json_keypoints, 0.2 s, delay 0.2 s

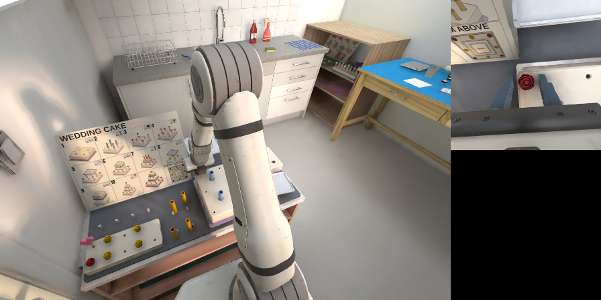R 550 35 91, 28 5 -96, 3 -100 -4, 40. Base. Camera 1 120 744, 68 -26 -69, -36 -93 0
{"arm": {"points": [516.5, 29.4, 206.4, 548.9, 65.3, 92.5, 550.7, 5.2, 90.0]}, "base": [0.0, 0.0, 0.000]}

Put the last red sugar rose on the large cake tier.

{"arm": {"points": [516.1, 30.0, 220.8, 548.2, 66.1, 106.9, 550.3, 6.1, 104.3]}}
